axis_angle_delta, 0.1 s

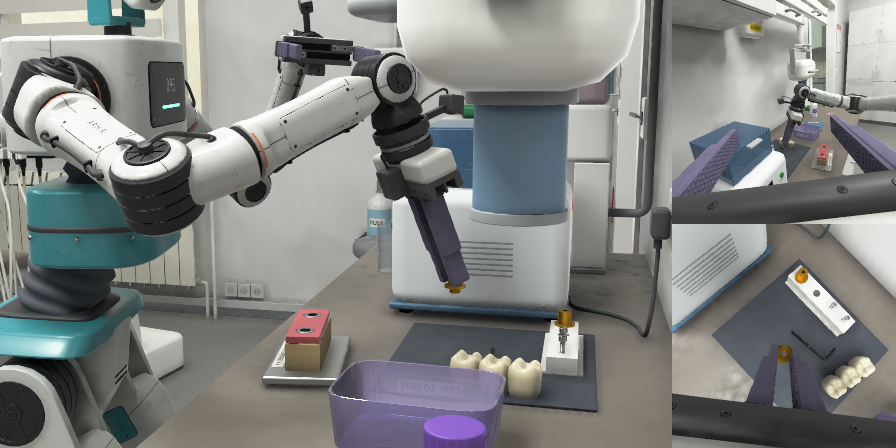R 572 -262 950, 33 15 -93, 46 -89 2, 17. L 394 174 1230, 35 -93 -7, -93 -35 7, 128. Base. Camera 512 -1358 1203, -8 98 -17, 100 8 -1

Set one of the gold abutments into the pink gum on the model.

right position: -5.2 -0.4 0.0; rotation: 0.07 0.08 0.99 6.5; gripper: 1.1
left position: 0.0 0.0 0.0; rotation: 0.49 0.05 0.87 0.1
base: 0.0 0.0 0.0
